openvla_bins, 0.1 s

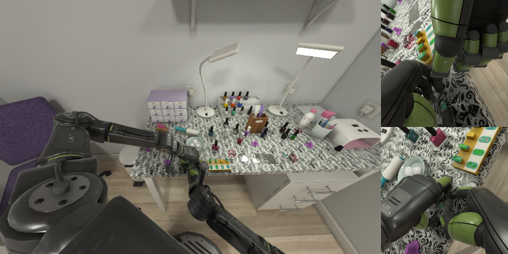R -23 193 580, -68 -12 72, 72 9 69, 0, tips 33 78 95, 28 109 122, 5 40 64, -10 37 59, -22 37 55. L 3 195 654, -1 64 77, -100 5 -5, 17, tips 17 -24 106, 17 -69 107, 6 -43 75, -10 -40 66, -22 -39 60. Base. Head 31 42. Camera 1332, 0 -74 -67

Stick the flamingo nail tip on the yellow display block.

123 127 132 128 128 128 0 128 128 128 128 128 128 128 128 128 128 128 128 128 128 128 128 128 128 128 128 128 46 128 128 128 128 128 128 128 128 128 128 128 128 128 128 128 128 128 128 128 128
